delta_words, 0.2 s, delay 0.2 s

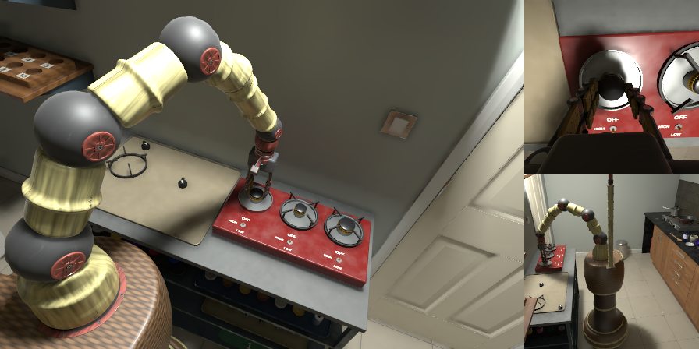R 94 794 764, 0 100 0, 95 0 -32, 48. Base. Camera 912, 10 68 73, 99 -14 0

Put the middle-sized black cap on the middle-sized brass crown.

R down 1 tipaway 0 open 13 B500500500
